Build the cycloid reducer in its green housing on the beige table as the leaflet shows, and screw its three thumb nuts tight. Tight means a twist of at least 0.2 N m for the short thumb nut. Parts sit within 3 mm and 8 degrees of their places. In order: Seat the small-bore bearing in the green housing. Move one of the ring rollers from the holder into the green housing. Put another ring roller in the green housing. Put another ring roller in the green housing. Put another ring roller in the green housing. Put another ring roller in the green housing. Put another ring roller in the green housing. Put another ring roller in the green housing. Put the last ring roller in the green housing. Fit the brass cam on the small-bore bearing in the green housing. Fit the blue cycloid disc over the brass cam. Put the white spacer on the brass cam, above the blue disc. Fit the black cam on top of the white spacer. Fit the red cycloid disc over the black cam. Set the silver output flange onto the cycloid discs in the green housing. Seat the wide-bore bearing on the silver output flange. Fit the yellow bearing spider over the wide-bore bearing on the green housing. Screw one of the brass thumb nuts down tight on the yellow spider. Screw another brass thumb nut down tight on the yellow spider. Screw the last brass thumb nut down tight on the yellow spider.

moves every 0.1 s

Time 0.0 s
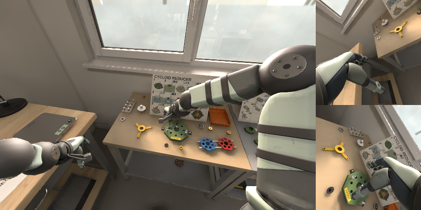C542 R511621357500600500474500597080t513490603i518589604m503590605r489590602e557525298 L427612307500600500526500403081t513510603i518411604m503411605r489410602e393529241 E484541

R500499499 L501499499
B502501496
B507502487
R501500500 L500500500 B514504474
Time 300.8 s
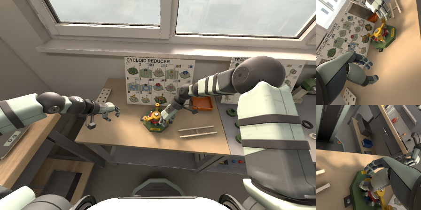C552 R511643331500600500413500450030t513518604i520560605m505560605r492534556e553544303 L440631334500600501429501430029t513481604i520440605m505440606r492466555e380557268 E500552

R515500509t501503500
R506500517t499500500
R498500519
R491499512m499497500
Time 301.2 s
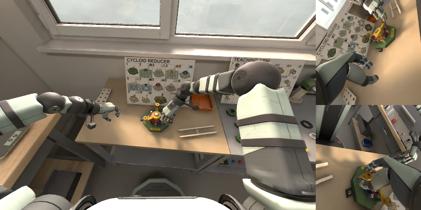C552 R512643337500600499414499449033t513519604i520561605m506568606r492534556e555548305 L440631335500600501429501430029t513481604i520440605m505440606r492466555e380557268 E500552

R490501502m499491499
R493500498i499498500m499491499
R496499497
Rm500499500
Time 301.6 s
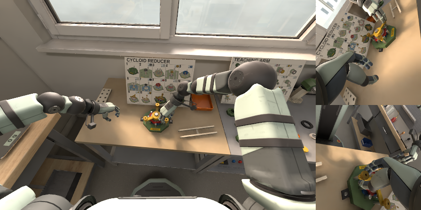C552 R509643336500600500413500450027t513519604i520560605m505558605r492534556e553548305 L440631334500600501429501430029t513481604i520440605m505440606r492466555e380557268 E500552

hold
Rm500502500
hold
Rt500501500i500498500m500498500
Rt500505500i500495500m500495500
R500500498t500508500i500495500
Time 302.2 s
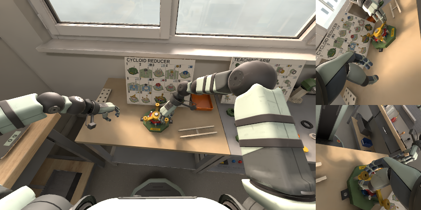C552 R509643337500600500413500450025t513520604i520558605m505557605r492534556e553548305 L440631334500600501429501430029t513481604i520440605m505440606r492466555e380557268 E500552

Rt499504500i500495500m500495500
Rt499500500i500499500m500499500
R501500499t501512496i499494498m500495497r500500499
R501500499500502500500t503524491i499489496m500490495r500500497
R501500499500512500500t504531486i498485494m499486493
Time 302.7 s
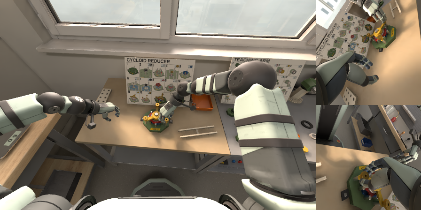C552 R509643336500600500413500451018t513524604i520554605m505555605r492534555e553548305 L440631334500600501429501430029t513481604i520440605m505440606r492466555e380557268 E500552

R501499498500524500500
R501499498500530500500i498485495m499485494r500500498e517488494
R500499498500530500500r500500498
R500499498500530500500t504529487m501486494r500500498
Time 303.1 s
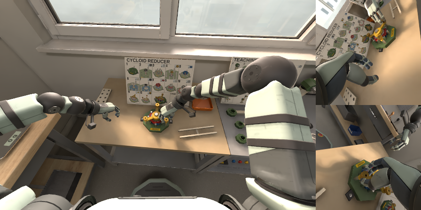C552 R509643336500600500401500487016t512525604i521554605m503554605r492534552e559543302 L440631334500600501429501430029t513481604i520440605m505440606r492466555e380557268 E500552

R500499497500530500500
R499499497500530500500r500500498
R499499497500530500500
R499499497500531500500
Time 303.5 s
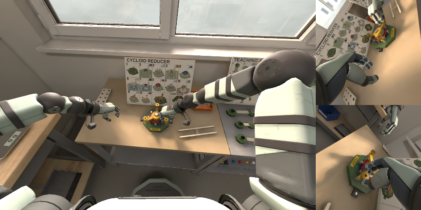C552 R509643336500600500405500530016t511525604i521553605m505554605r492534550e561538299 L440631334500600501429501430029t513481604i520440605m505440606r492466555e380557268 E500552

R499499497500530500500t507530487r500501498
R499500498500530500500
R499499498500528500500
R499499498500518500500
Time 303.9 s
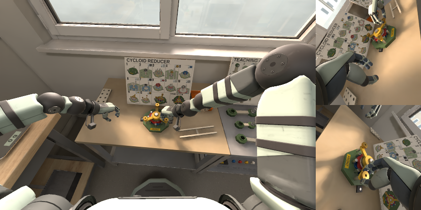C552 R509643336500600500426500567016t511525604i521553605m505554605r492535548e559535298 L440631334500600501429501430029t513481604i520440605m505440606r492466555e380557268 E500552

Rt507530486i496485494r499501499
hold
hold
Rt504516495i499492497m500492497
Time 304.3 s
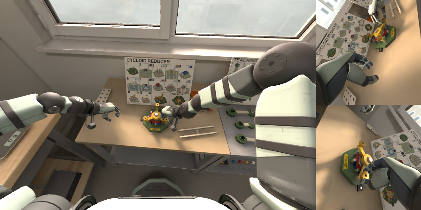C552 R509643336500600500430500572017t512525604i520554605m505554605r491536547e558534298 L440631334500600501429501430029t513481604i520440605m505440606r492466555e380557268 E500552

Rt499500500i501500500m500499500r501499501
Rm500501500
Rt500500499i500501500
Rt501500500i500501500m500501500
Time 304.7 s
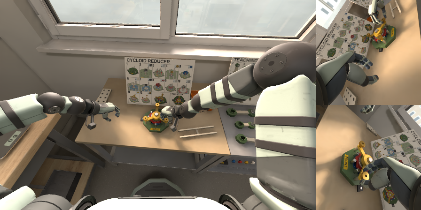C552 R509643336500600500430500572021t510522604i521555605m505556605r492535548e558534298 L440631334500600501429501430029t513481604i520440605m505440606r492466555e380557268 E500552

Rt501500500i500502500
Rt501496500i500505500m500504500
Rt502495500i499504500m500506500r500499503
Rt502496500i499503500r500499505
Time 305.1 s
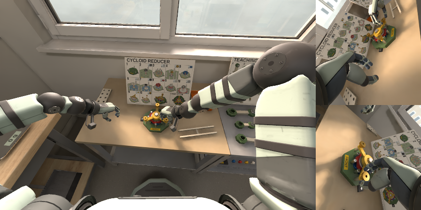C552 R509643336500600500430500571029t512518604i521559605m505561605r492534549e558534298 L440631334500600501429501430029t513481604i520440605m505440606r492466555e380557268 E500552

Rt501499500m500501500
Rm500498500r500500504
Rr500500503
hold
hold
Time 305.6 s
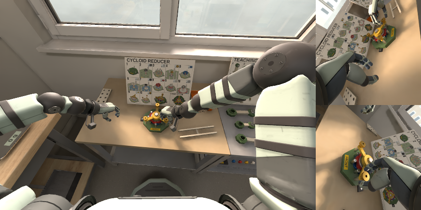C552 R509643336500600500430500571029t513518604i520560605m505560605r492534555e558534298 L440631334500600501429501430029t513481604i520440605m505440606r492466555e380557268 E500552

R501499499500493501500
R501499499500486501500
R501500499501482500500
R501500499501482500500
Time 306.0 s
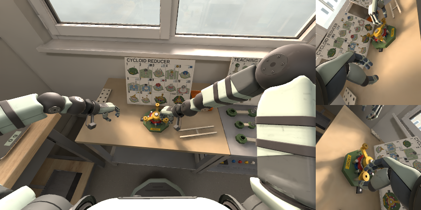C552 R509643336500600500419500559029t513518604i520560605m505560605r492534555e560536298 L440631334500600501429501430029t513481604i520440605m505440606r492466555e380557268 E500552

R501499499500482500500
R501499500500482500500
R501499499500482500500
R501500499500482500500
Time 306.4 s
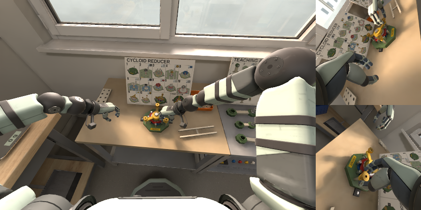C552 R509643336500600500407500536029t513518604i520560605m505560605r492534555e561538299 L440631334500600501429501430029t513481604i520440605m505440606r492466555e380557268 E500552

R501499499500482500500
R501499499500482501500
R501499499500482501500
R501500499500482500500
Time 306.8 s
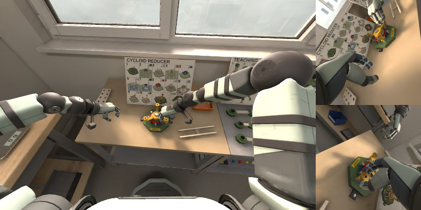C552 R509643336500600500401500510029t513518604i520560605m505560605r492534555e561540301 L440631334500600501429501430029t513481604i520440605m505440606r492466555e380557268 E500552

R501500500500482500500
R501499500500482500500
R501499499500482500500
R501499499501483500500
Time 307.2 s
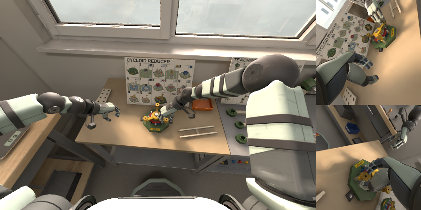C552 R509643336500600500401500484029t513518604i520560605m505560605r492534555e558543302 L440631334500600501429501430029t513481604i520440605m505440606r492466555e380557268 E500552

R501500499500483500500
R501500499500482500500
R501499500500482500500
R501500499500483500500
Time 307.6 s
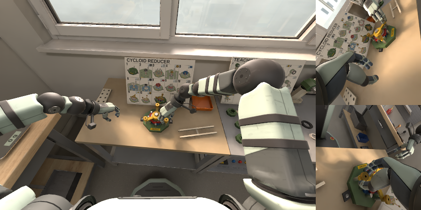C552 R509643336500600500409500459029t513518604i520560605m505560605r492534555e555546304 L440631334500600501429501430029t513481604i520440605m505440606r492466555e380557268 E500552

R501499499500490500500
hold
R501499499
hold
hold
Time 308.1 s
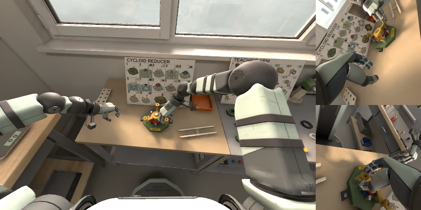C552 R509643336500600500413500451029t513518604i520560605m505560605r492534555e553547305 L440631334500600501429501430029t513481604i520440605m505440606r492466555e380557268 E500552

Rt500503500i500497500m500496500
R502499500t500506500i500495500m500495500
Rt500509500m500495500
Rt500504500i500495500m500495500
Rt500499500i499499500m500499499
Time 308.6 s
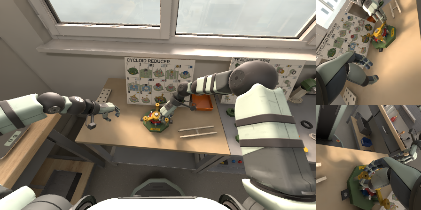C552 R509643336500600500413500451020t513523605i521556606m505556606r492534555e554548305 L440631334500600501429501430029t513481604i520440605m505440606r492466555e380557268 E500552

R501500499500501500500t501510497i499494498m500494497r500500499
R501500499500512500500t502523492i498489496m500489495r500500498
R501500498500523500500t504530486i498484494m500485493
R501499498500529500500t504529487i498486495r500500498e516488493
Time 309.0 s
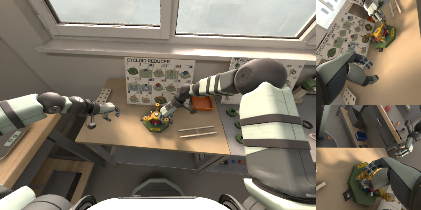C552 R509643336500600500404500471017t512525604i520554605m505555605r492534553e556545304 L440631334500600501429501430029t513481604i520440605m505440606r492466555e380557268 E500552

R501499498500530501500t505529487i498485495m499484493r500500498
R501499498500531501500i497485495r500500498
R501499498500531500500r500500498
R500499498500530500500
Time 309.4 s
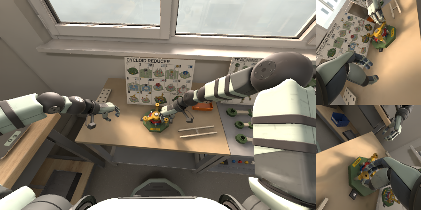C552 R509643336500600500401500515017t510525604i520554605m504555605r492534551e561540301 L440631334500600501429501430029t513481604i520440605m505440606r492466555e380557268 E500552

R500499498500530500500t507529487r500500498
R500499499500530500500
R500499499500530500500t509529487r500500498
R500499499500530500500
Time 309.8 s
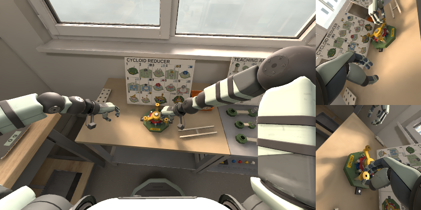C552 R509643336499600500417500555016t508525603i520553605m504555605r492534549e562536298 L440631334500600501429501430029t513481604i520440605m505440606r492466555e380557268 E500552

R500499499500529500500
R500499500500519500500t512529487r499501499
hold
Rt515529487
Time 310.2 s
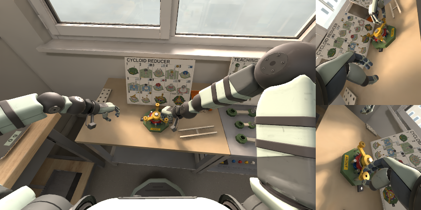C552 R509643336499600500430500572016t506525603i520552605m504555605r491535548e558534298 L440631334500600501429501430029t513481604i520440605m505440606r492466555e380557268 E500552

hold
Rt512523492i498490497m500487495r500501499
Rt503508498i499497499m500496499r500501500
Rt495500499i500501500m500501500r500499500
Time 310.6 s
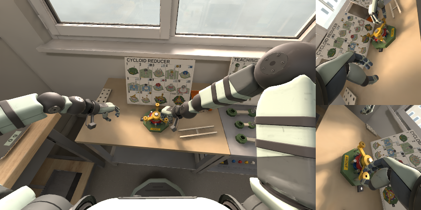C552 R509643336499600500430500572018t510524604i521552605m504556605r491536547e558534298 L440631334500600501429501430029t513481604i520440605m505440606r492466555e380557268 E500552

Rr500499501
Rt497500500i500501500
Rt498500500i500501500m500501500
Rt499499500i500503500m500503500
Rt501495500i499506500m500505500r500500502
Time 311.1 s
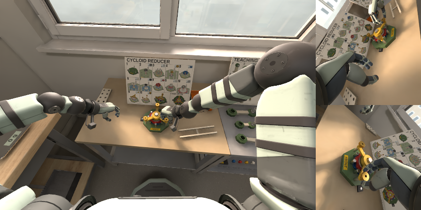C552 R509643336499600500431500572022t506522604i521555605m504558605r491535548e558534298 L440631334500600501429501430029t513481604i520440605m505440606r492466555e380557268 E500552

Rt504495500i499506500m500503500r500499504
Rt505497500i499503500m501501500r500499505
Rt504500500i500501500r500499505
Rt503501500
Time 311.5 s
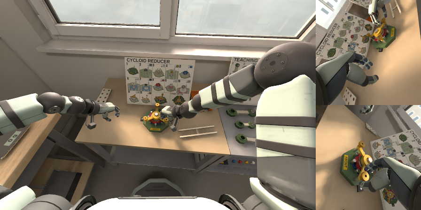C552 R509643336499600500431500572030t511518604i520560605m505561605r491534553e558534298 L440631334500600501429501430029t513481604i520440605m505440606r492466555e380557268 E500552

hold
hold
R501499499500492500500
R501499499500485500500r500500501
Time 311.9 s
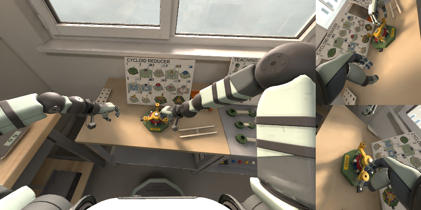C552 R509643336500600500426500567029t512518604i520560605m505561605r491533555e559534298 L440631334500600501429501430029t513481604i520440605m505440606r492466555e380557268 E500552

R502500499501482500500
R501500499501481500500
R501500499500481500500
R501499499500481500500
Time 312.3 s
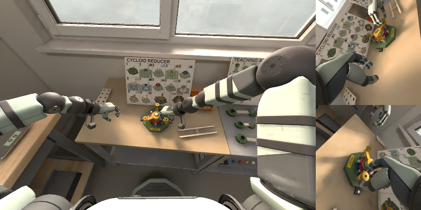C552 R509643336500600500410500544029t512518604i520560605m505561605r491533556e561536299 L440631334500600501429501430029t513481604i520440605m505440606r492466555e380557268 E500552

R501499499500481500500
R501500499500481500500
R501500499500482500500
R501499499500482500500
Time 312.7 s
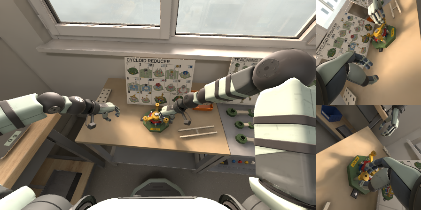C552 R509643336500600501402500518029t512518604i520560605m505561605r491533556e561539300 L440631334500600501429501430029t513481604i520440605m505440606r492466555e380557268 E500552

R501499499500481500500
R501500499500481500500
R501500499500481500500
R501499499500482500500
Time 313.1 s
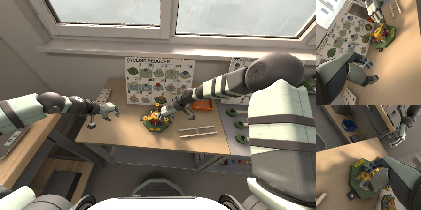C552 R509643336500600500400500490029t512518604i520560605m505561605r491533556e559541302 L440631334500600501429501430029t513481604i520440605m505440606r492466555e380557268 E500552

R501499499500482500500
R501500500500483500500
R501500499500489500500
hold
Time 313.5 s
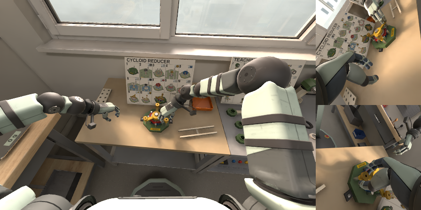C552 R509643336500600500404500471029t512518604i520560605m505561605r491533556e557544303 L440631334500600501429501430029t513481604i520440605m505440606r492466555e380557268 E500552

R501499499500499501500
hold
R501499499500500500500
hold
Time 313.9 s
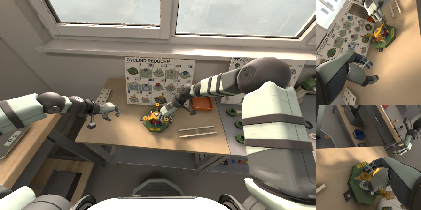C552 R509643336500600500404500471029t512518604i520560605m505561605r491533556e557544303 L440631334500600501429501430029t513481604i520440605m505440606r492466555e380557268 E500552

Ri500499500m500498500
R500499499t500504500i500495500m500495500
R500499500t500507500i500492500m500495500
Rt500509500i500496500m500495500
Rt500500501i500495500m500495500
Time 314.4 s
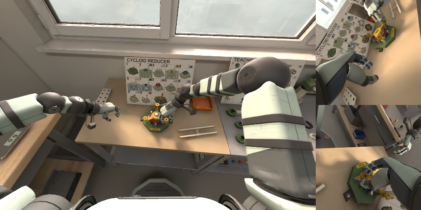C552 R509643336500600500404500471020t512522605i520555605m505556606r491533556e557544303 L440631334500600501429501430029t513481604i520440605m505440606r492466555e380557268 E500552

Rt501504499i499497499m500497499
R501500499500502500500t502516494i498491497m499492496r500501498
R501500499500513500500t503528488i498487495m499487493r501500497
R501499499500524500500t504531486i498485494m499486493
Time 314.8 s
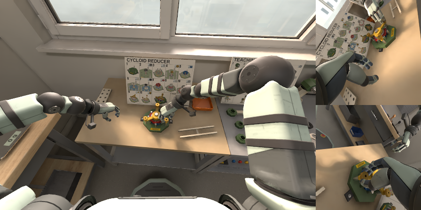C552 R509643336500600500402500483017t511524604i520553605m505554605r492534553e557544303 L440631334500600501429501430029t513481604i520440605m505440606r492466555e380557268 E500552

R501499498500529501500t505530487i498485495m500486494r500500498e514491494
R500499498500530501500r500500498
R500499499500531500500t508529487m499485493r500500498
R500499499500531500500t510529487m498484493r500500498
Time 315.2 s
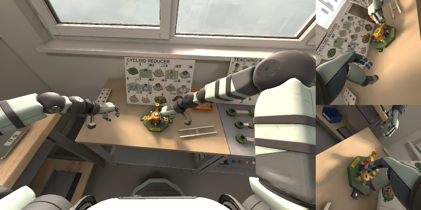C552 R509643336500600500403500526015t505525603i521550605m505555605r492534551e562539300 L440631334500600501429501430029t513481604i520440605m505440606r492466555e380557268 E500552

R500499500500530500500
R500499500500529500500t515529487m500483492r500500498
R500499499501522500500
R500499499501515500500t517529488r500501498
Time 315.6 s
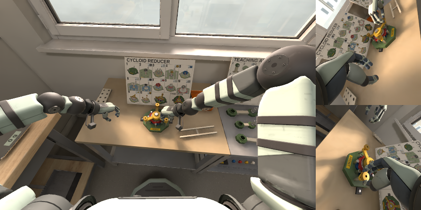C552 R509643336499600501418499558014t503526602i522550605m505555605r492534549e561536298 L440631334500600501429501430029t513481604i520440605m505440606r492466555e380557268 E500552

R500499499500512500500t518529487i496487494
R500499499500511499500
R501499499500499500500t520528488i496487495r500501499
Rt521529487
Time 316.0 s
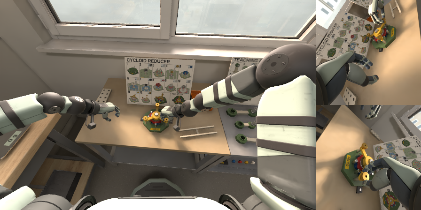C552 R509643336499600500421499562014t504525603i522551605m505554605r492535548e560535298 L440631334500600501429501430029t513481604i520440605m505440606r492466555e380557268 E500552

hold
hold
Rt520529486i495485494r500501499
Rt517526489i496487494m499486494
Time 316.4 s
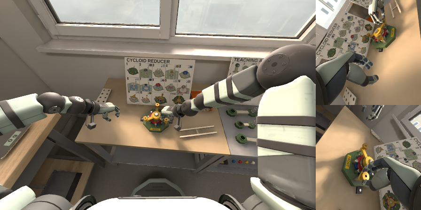C552 R509643336499600500421499561015t506525603i521552605m505555605r492536547e560535298 L440631334500600501429501430029t513481604i520440605m505440606r492466555e380557268 E500552

Rt508511497i498495498m500494498r499500500
Rt499500500i501500500m501500500r500499501
Rt499500500m501500500
Rt499500499i501501500m500500499
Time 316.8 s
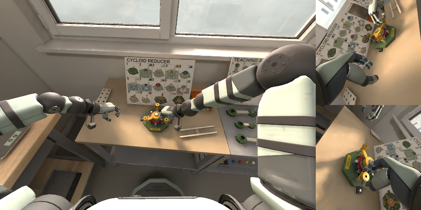C552 R509643336499600500421499562019t505522603i522552605m505556606r492535547e560535298 L440631334500600501429501430029t513481604i520440605m505440606r492466555e380557268 E500552

Ri500501500m500500499
Rt500499500i500503500m500502500
Rt502495500i500507500m500506500r500500501
Rt505495501i500508500m500506500r500499504
Rt506497501i498505500m500503500r500498505
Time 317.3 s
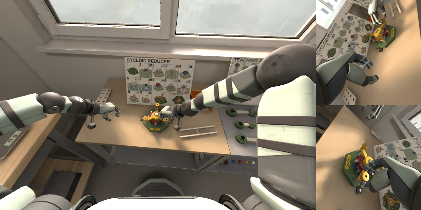C552 R509643336499600500421499562030t508518604i522560605m505562605r492535550e560535298 L440631334500600501429501430029t513481604i520440605m505440606r492466555e380557268 E500552

Rm500499500r500499505
Rt503501501r500500504
Rr500500503
hold
hold
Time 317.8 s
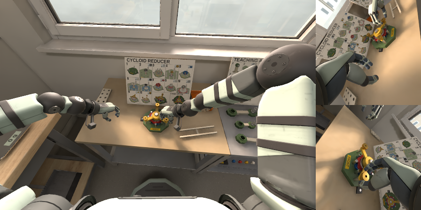C552 R509643336499600500421499562029t512518605i520561605m505560605r492534555e560535298 L440631334500600501429501430029t513481604i520440605m505440606r492466555e380557268 E500552

R501492499
R503485499
R513482498500501500500
R526484497500502500500
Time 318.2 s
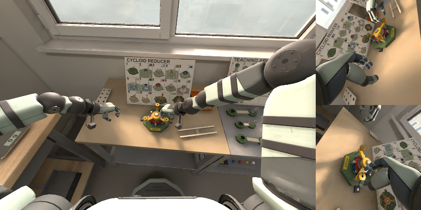C552 R511638336499600500422499562029t512519605i520561605m505560605r492534555e562532295 L440631334500600501429501430029t513481604i520440605m505440606r492466555e380557268 E500552

R539486496500503500500
R547487496500504500500
R551489496500505500500
R552491496500505500500
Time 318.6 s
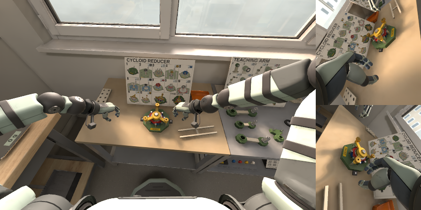C552 R529633335500600501425499567029t512519605i520561605m505560605r492534555e575527287 L440631334500600501429501430029t513481604i520440605m505440606r492466555e380557268 E500552

R550492496500505500500
R547494496500504499500
R540497497500503499500
R531500497
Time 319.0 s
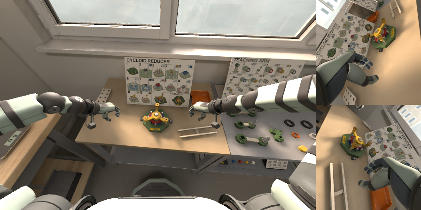C552 R548631334500600501430500571029t512519605i520561605m505560605r492534555e586526279 L440631335500600501429501430029t513481604i520440605m505440606r492466555e380557268 E500552

R520503498500501500500
R511506499
hold
hold
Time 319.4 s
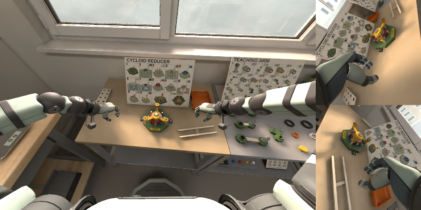C552 R554633333500600500430500572029t512519605i520561605m505560605r492534555e590528278 L440631335500600501429501430029t513481604i520440605m505440606r492466555e380557268 E500552

R500499499
hold
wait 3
R499500499
hold
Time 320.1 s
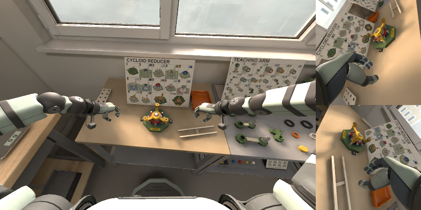C552 R554633333500600500430500572029t512519605i520561605m505560605r492534555e589528278 L440631334500600501429501430029t513481604i520440605m505440606r492466555e380557268 E500552

hold
hold
hold
hold
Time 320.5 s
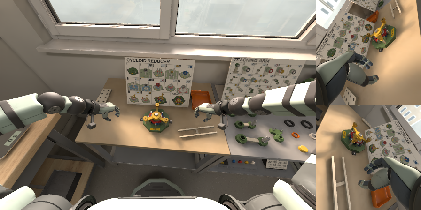C552 R554633333500600500430500572029t512519605i520561605m505560605r492534555e589528278 L440631334500600501429501430029t513481604i520440605m505440606r492466555e380557268 E500552

hold
hold
hold
hold
